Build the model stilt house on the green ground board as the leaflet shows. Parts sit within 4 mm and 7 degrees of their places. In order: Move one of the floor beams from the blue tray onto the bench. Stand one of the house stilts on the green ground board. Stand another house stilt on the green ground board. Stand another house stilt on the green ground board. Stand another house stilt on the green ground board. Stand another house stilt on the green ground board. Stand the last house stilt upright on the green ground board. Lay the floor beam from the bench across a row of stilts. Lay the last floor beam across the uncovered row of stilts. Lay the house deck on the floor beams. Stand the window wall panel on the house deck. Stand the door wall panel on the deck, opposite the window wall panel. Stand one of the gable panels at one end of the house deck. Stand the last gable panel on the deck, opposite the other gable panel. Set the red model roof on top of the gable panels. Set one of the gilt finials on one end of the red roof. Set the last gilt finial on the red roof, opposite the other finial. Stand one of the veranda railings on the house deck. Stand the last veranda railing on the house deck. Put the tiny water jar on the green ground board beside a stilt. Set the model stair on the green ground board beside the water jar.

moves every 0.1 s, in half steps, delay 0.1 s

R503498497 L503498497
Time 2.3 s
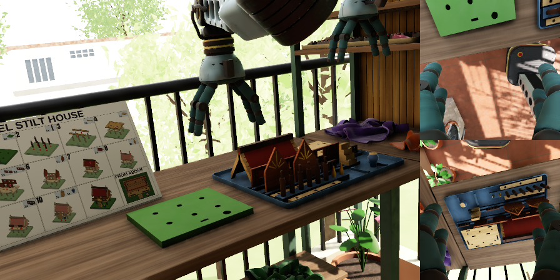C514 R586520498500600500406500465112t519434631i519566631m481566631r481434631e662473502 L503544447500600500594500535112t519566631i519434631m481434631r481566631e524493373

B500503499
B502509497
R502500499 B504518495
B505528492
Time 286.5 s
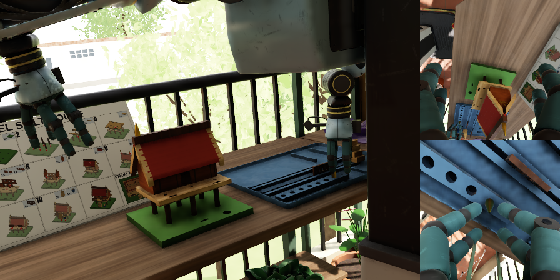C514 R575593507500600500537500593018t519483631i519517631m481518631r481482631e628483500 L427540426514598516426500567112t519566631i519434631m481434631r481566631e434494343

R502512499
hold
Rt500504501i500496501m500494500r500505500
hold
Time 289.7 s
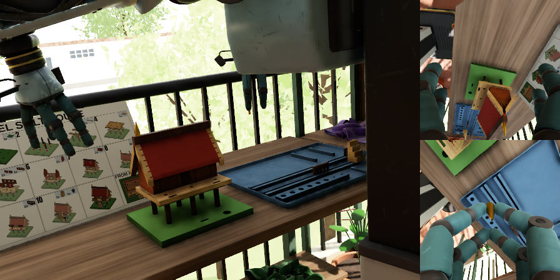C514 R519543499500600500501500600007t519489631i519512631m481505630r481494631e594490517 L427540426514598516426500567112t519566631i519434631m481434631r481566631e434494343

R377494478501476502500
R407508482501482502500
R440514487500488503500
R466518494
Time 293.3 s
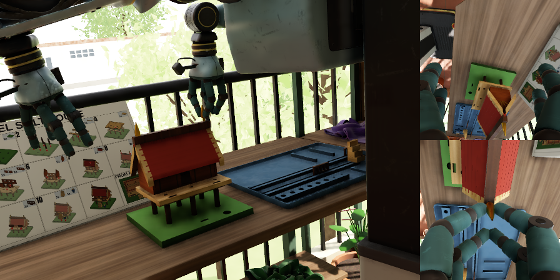C514 R493545497497600506437493577007t519489631i519512631m481505630r481494631e568492517 L427541426514598516426500567112t519566631i519434631m481434631r481566631e434493342

R504510499
R504512499
R503510500
hold
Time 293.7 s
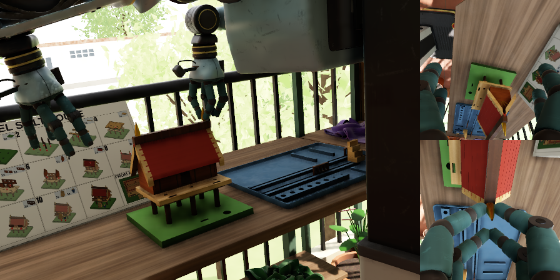C514 R493547497497600506437493577007t519489631i519512631m481505630r481494631e568492517 L427540426514598516426500567112t519566631i519434631m481434631r481566631e434493342

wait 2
Rt500509497i500485494m500489495r500511495
Rt500503499i500495498m500496498r500504498
Rt500499500i500501500m500501500r500499500
Rt500497500i500503500m500503500r500497500
Rt500495500i500505500m500505500r500495500
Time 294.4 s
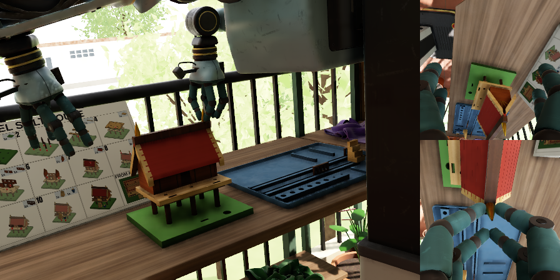C514 R493547497496600506437493577010t519488631i519514632m481506631r481492631e568493517 L427540426514598516426500567112t519566631i519434631m481434631r481566631e434493342

Rt500493499i500507499m500510500r500491500
Rt500495499i500504499
Rt500498500i500501500m500507500
R503498497i500499500m500504500
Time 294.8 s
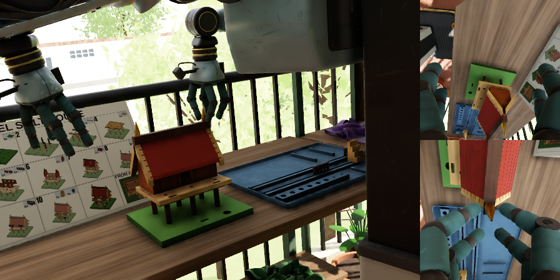C514 R493547497497600506437493577021t519482631i519519631m481515631r481484631e568493517 L427541426514598516426500567112t519566631i519434631m481434631r481566631e434493342

R503486497
R504472499t500501500
R506450501500498500500
R511438504500494500500t500494500i500506500m500507500r500493500
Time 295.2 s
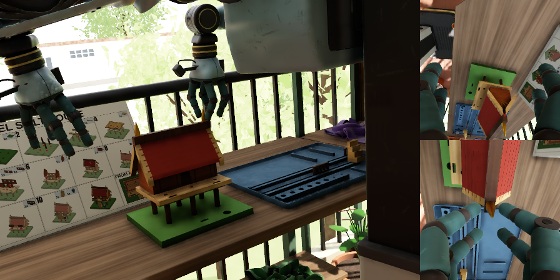C514 R493545497497600506437493577020t519482631i519518631m481517631r481483631e568492517 L427541426514598516426500567112t519566631i519434631m481434631r481566631e434493342

R530450508500484500500t500482500i500517500m500518500r500481500
R556478514500470500500t500478500i500522500m500523500r500477500e556480511
R587520524497452500500m500518500
R618554532496438498500
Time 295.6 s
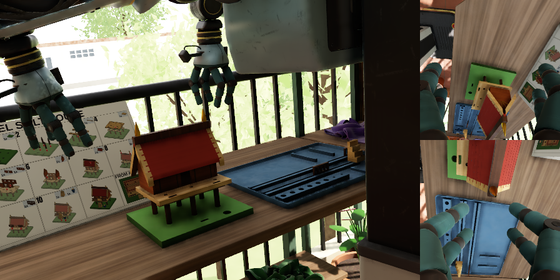C514 R498539499496600506429493570054t519464631i519534632m481534631r481466631e572489518 L427541426514598516426500567112t519566631i519434631m481434631r481566631e434493342

R643580540496424495500
R659594544496416495500
R665600545498410494500
R668602545499408496500
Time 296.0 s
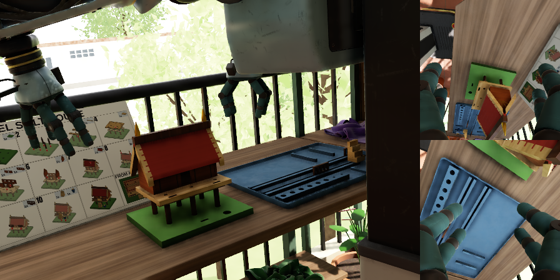C514 R519551505495600502407495537065t519460631i519540631m481541631r481459631e594489517 L427540426514598516426500567112t519566631i519434631m481434631r481566631e434493342

R668602545499408496500
R669602544499408496500
R664604543501410494500
R654602541501416494500
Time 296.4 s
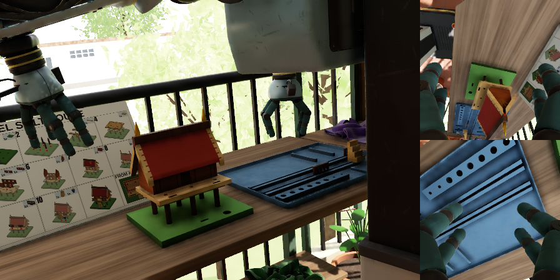C514 R545567512497600499401497489065t519459631i519541631m481541631r481459631e617486509 L427540426514598516426500567112t519566631i519434631m481434631r481566631e434493342

R633600535502428496500
R607594528502442496500
R572576518502460496500
R545554510502476496500
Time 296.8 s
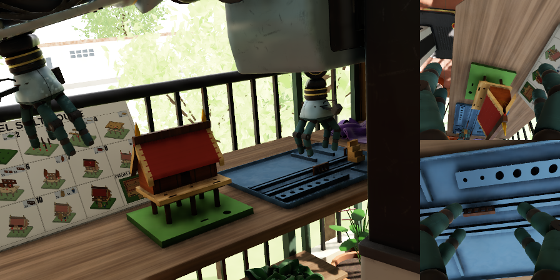C514 R565583517499600498412499453065t519459631i519541631m481541631r481459631e626483502 L427540426514598516426500567112t519566631i519434631m481434631r481566631e434493343

R521532503502488499500
hold
hold
R502500499
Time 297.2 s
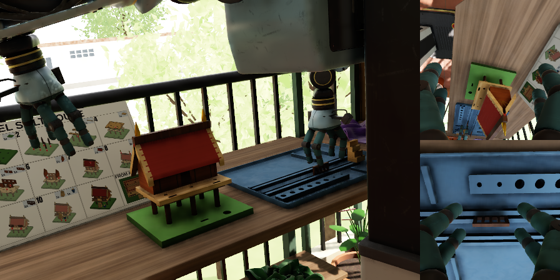C514 R569588518500600499416500446065t519459631i519541631m481541631r481459631e625484502 L427540426514598516426500567112t519566631i519434631m481434631r481566631e434493343

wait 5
R499498498
hold
hold
R500500497
hold
hold
R500506497
R499512496503500500500
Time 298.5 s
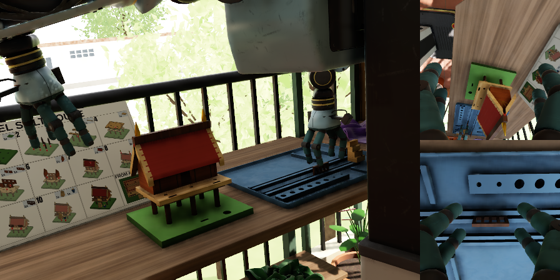C514 R569588518500600499416500446065t519459631i519541631m481541631r481459631e625484503 L427540426514598516426500567112t519566631i519434631m481434631r481566631e434493343

R499526496
R500534497
R502534499501500502500
R502528499
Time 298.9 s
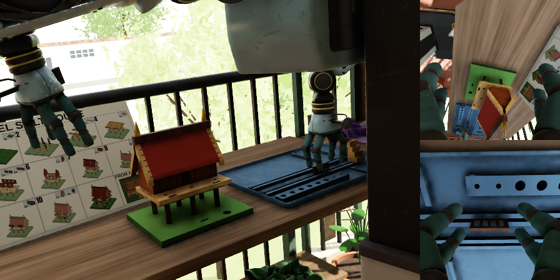C514 R569592518500600500416500446065t519459631i519541631m481541631r481459631e624486503 L427540426514598516426500567112t519566631i519434631m481434631r481566631e434493343

R502518499
hold
hold
Rt500505500i500495500m500495500r500505500
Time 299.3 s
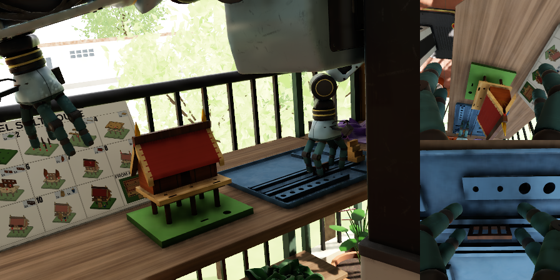C514 R569595518500600500416500446065t519459631i519541631m481541631r481459631e623488504 L427540426514598516426500567112t519566631i519434631m481434631r481566631e434493343

hold
Rt500505500r500505500
Rt500505500i500495500m500495500r500505500
Rt500505500i500495500m500495500r500505500
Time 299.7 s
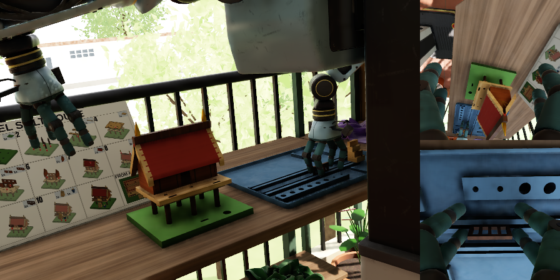C514 R569596518500600500416500446057t519464631i519537631m481537631r481463631e623488504 L427540426514598516426500567112t519566631i519434631m481434631r481566631e434493343

Rt500501500i500499500m500499500r500501500
Rt500503499i500495499m500494499r500507499
Rt500507499i500488498m500486498r500514498
Rt500512498i500481496m500479496r500521496
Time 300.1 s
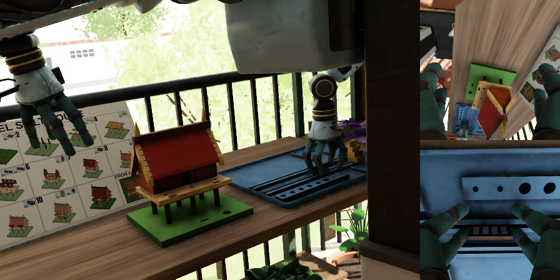C514 R569596518500600500416500446049t519468631i519533631m481536631r481464631e623488504 L427540426514598516426500567112t519566631i519434631m481434631r481566631e434493343

Rm500479496r500521496
Rt500495501i500507501m500496500r500503500
Rm500496500r500504500
Rm500495500
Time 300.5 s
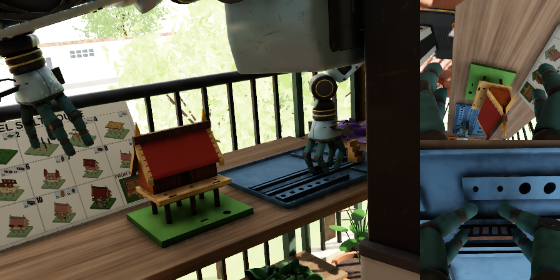C514 R569596518500600500416500446025t519477630i519518628m481535631r481466631e623488504 L427540426514598516426500567112t519566631i519434631m481434631r481566631e434493343

Rm500494499r500506500
Rm500493500r500507500
Rm500492499
Rm500492499r500508499
Rm500491499r500509499
Rm500490499r500510499
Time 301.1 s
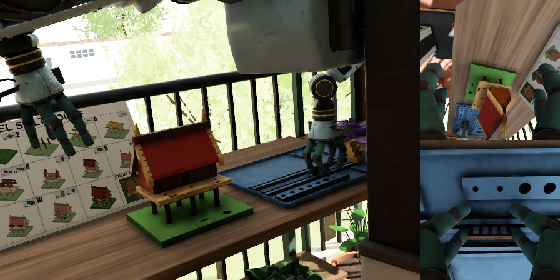C514 R569595518500600500416500446046t519469631i519531631m481535631r481465632e623488504 L427540426514598516426500567112t519566631i519434631m481434631r481566631e434493343

hold
Rm500489499r500511499
Rr500512498
Rm500488498
R502498499r500513498
R500486497m500487498r500513498
R497468497m500486498r500514498
R488436489
R473408481m500485497r500515497
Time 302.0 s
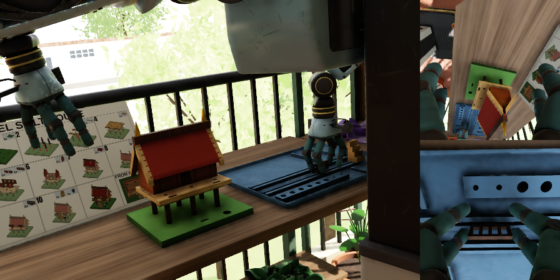C514 R568593518500600500416500446046t519469631i519531631m481535631r481465631e623487504 L427540426514598516426500567112t519566631i519434631m481434631r481566631e434493343

R447390461
R420390444m500484497r500516497
R394412427
R373438413m500483497r500517497e424538550
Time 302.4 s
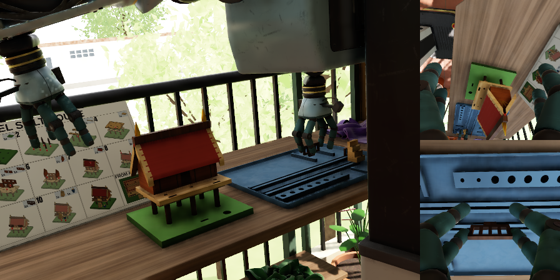C514 R560577512499600501416500446046t519469631i519531631m481534631r481465631e626483502 L427540426514598516426500567112t519566631i519434631m481434631r481566631e434493343

R361466405r500518497
R356482402m500482496r500518496
R356492402r500519496
R356496399m500481496e335564539
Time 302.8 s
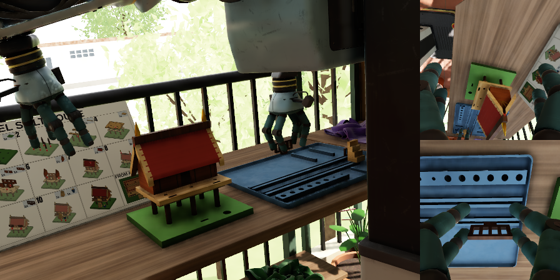C514 R538571498500600501416500446046t519469631i519531631m481534631r481466631e612490511 L427540426514598516426500567112t519566631i519434631m481434631r481566631e434493343

R355498397r500520496
R355498397m500480496
R355498397r500521496
R355498397498498501500m500479496r500521495
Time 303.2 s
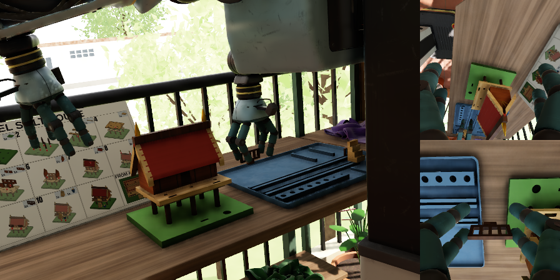C514 R515571483501600501416501446046t519469631i519531631m481534631r481466631e586500516 L427540426514598516426500567112t519566631i519434631m481434631r481566631e434493342

R355498397r500522495
R356498399m500478495
R361498402e350516427
R369498409m500477495r500523495
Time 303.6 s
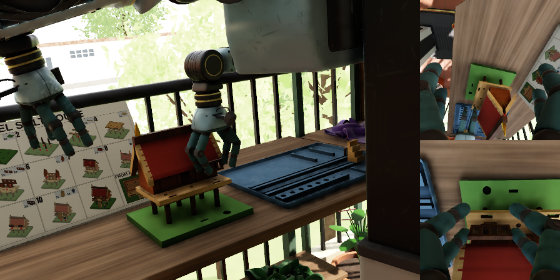C514 R492571468501600500416501446046t519469631i519531631m481534631r481466631e559507509 L427541426514598516426500567112t519566631i519434631m481434631r481566631e434493342

R391502422
R415508438m500476495r500524494
R447514461
R469516479m500475494r500525494
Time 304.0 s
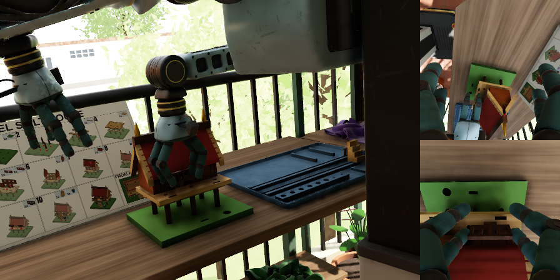C514 R475572456501600500416501446046t519469631i519531631m481534631r481466631e540508498 L426541426514598516426500567112t519566631i519434631m481434631r481566631e434493342

R486514493
R496508498m500474494r500526494
hold
Rm500473493r500527493
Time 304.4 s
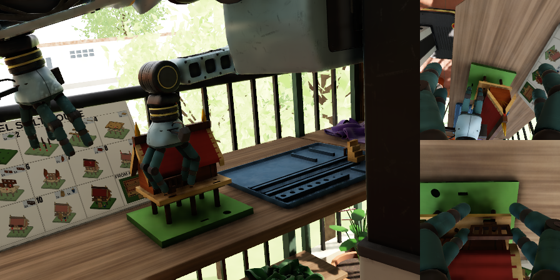C514 R472574454500600500416500446046t519469631i519531631m481534631r481466631e537509494 L427540426514598516426500567112t519566631i519434631m481434631r481566631e434493342

hold
Rm500472493
Rr500528493
Rm500471493
Rr500529492
R506498501m500471492
Rm500470492
Rr500530492
Rm500469492
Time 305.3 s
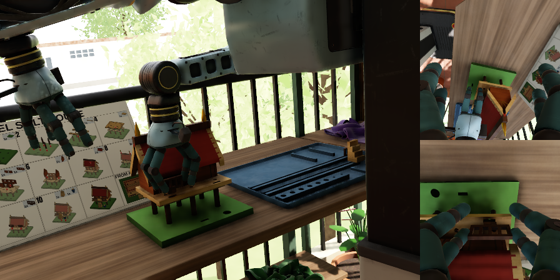C514 R472574454500600500416500446046t519469631i519531631m481534631r481466631e537509494 L427541426514598516426500567112t519566631i519434631m481434631r481566631e434493342

R503500500m500469491r500531491
hold
Rm500468491r500532491
R503502500
R504504502r500533490
R504508502m500467490
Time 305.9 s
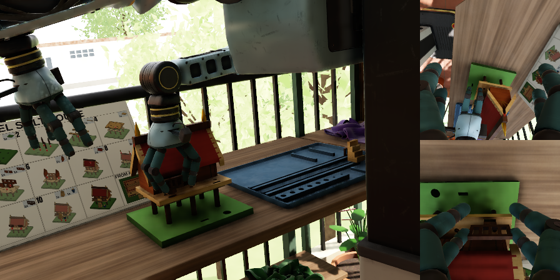C514 R472574454500600500416500446046t519469631i519531631m481534631r481466631e537509494 L427541426514598516426500567112t519566631i519434631m481434631r481566631e434493342

R504510502
R503512500r500534490
R503512500m500466489
R503512500r500534489
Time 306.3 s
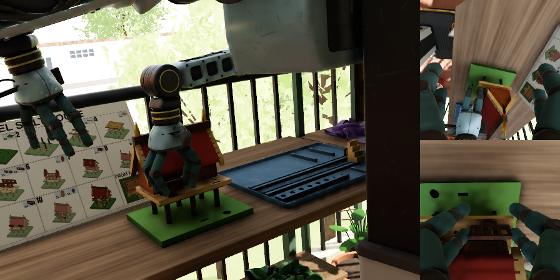C514 R472576454500600500416500445046t519469631i519531631m481534631r481466631e537510494 L427541426514598516426500567112t519566631i519434631m481434631r481566631e434493342

R503512500m500465489r500535489
R504510499
hold
Rm500464488r500536488
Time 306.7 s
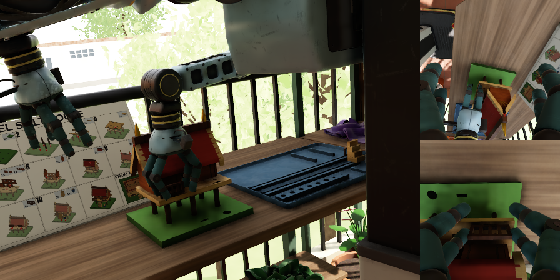C514 R472578454500600500416500446046t519469631i519531631m481534631r481466631e537511493 L427541426514598516426500567112t519566631i519434631m481434631r481566631e434493342

hold
Rr500537488
Rm500463488
Rm500463487r500537487
Rt500487500i500513500m500474493r500526493
Ri500514500m500476494r500524494
Rt500489500m500478495r500522495
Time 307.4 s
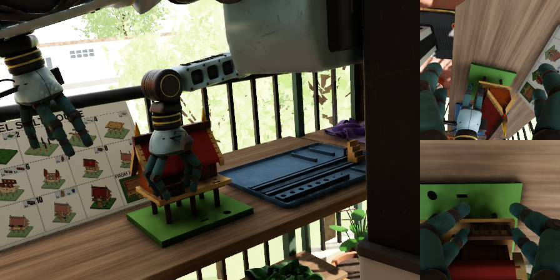C514 R472578454500600500416500445050t519467631i519533631m481534631r481466631e537511493 L427541426514598516426500567112t519566631i519434631m481434631r481566631e434493342

Ri500506500m500480496r500520496
Rm500482496r500518496
Rm500484497r500516497
Rm500485497r500515497
Rm500487498r500513498
Rm500489498r500511498
Rm500491499r500509499
Rm500492499r500507499
Rm500494499r500505499
Rm500496500r500503500
Rm500498500r500502500
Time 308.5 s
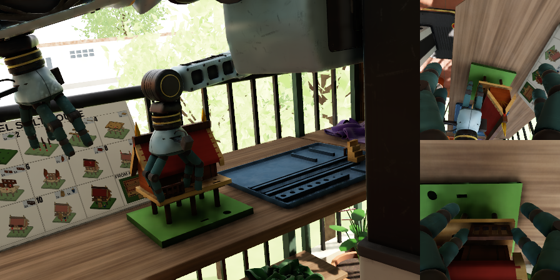C514 R472578454500600500416500445073t519456631i519544631m481536631r481464631e537511493 L427541426514598516426500567112t519566631i519434631m481434631r481566631e434493342

Rm500499500r500501500
Rm500501500r500499500
Rm500503500r500497500
Rm500504500r500496500
Rm500505500r500494500
Rm500506500r500494500
Rm500505500r500495500
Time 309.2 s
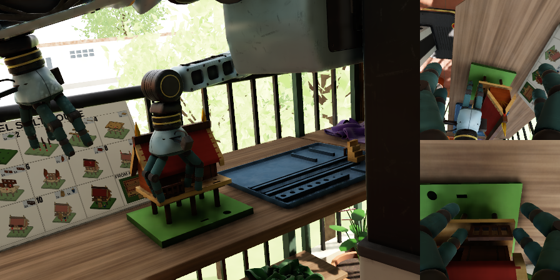C514 R472578454500600500416500446073t519456631i519544631m481539631r481461631e537511493 L427541426514598516426500567112t519566631i519434631m481434631r481566631e434493342

hold
Rr500498500
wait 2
R503486500
R504468502
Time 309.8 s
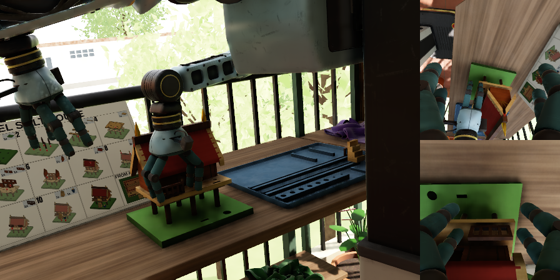C514 R472578454500600500416500446073t519456631i519544631m481544631r481456631e537511493 L427541426514598516426500567112t519566631i519434631m481434631r481566631e434493342

R515434508500508500500
R531408518500518500500i500499500
R558398535500536500500t500504500i500493500m500494500r500506500e543466558
R585406555500552500500t500503500i500497500m500497500r500503500
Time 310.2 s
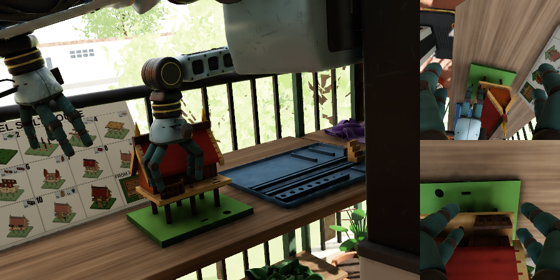C514 R474570455500600500414500448073t519456631i519544631m481544631r481456631e539509496 L427541426514598516426500567112t519566631i519434631m481434631r481566631e434493342

R612432575500570500500t500505500i500492500m500492500r500508500
R631458591500584500500t499500500i500499500m500499500r500501500
R643480600499594498500t499500500i500501500m500501500r500499500
R647492604500598497500t500499500
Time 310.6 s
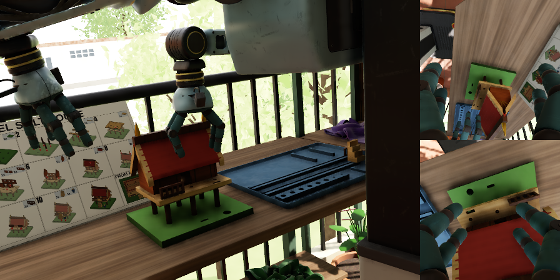C514 R488558465499600500402499479063t519460631i519538631m481538631r481461631e553505508 L427541426514598516426500567112t519566631i519434631m481434631r481566631e434493342

R648496606500598497500
R647500607500598497500e680468522
R646500610500598497500e681450508
R645500611500600497500
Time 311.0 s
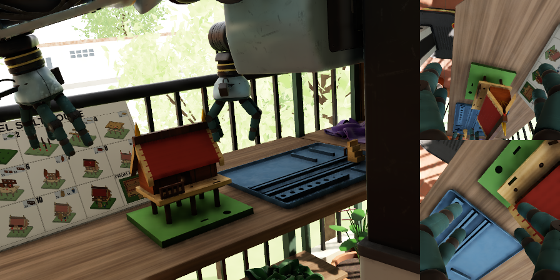C514 R510557482499600500405499530066t519459631i519541631m481541631r481459631e580504515 L427540426514598516426500567112t519566631i519434631m481434631r481566631e434493342

R643500612500600497500
R642500614500600497500
R639498616500598497500
R637498617502598499500
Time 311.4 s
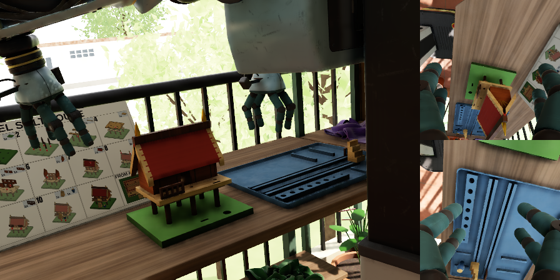C514 R532558499499600500434500575066t519459631i519541631m481541631r481459631e608494512 L427540426514598516426500567112t519566631i519434631m481434631r481566631e434493342

R634500620502598499500
R632506621502598499500
R629522624502598499500
R628542625502596499500
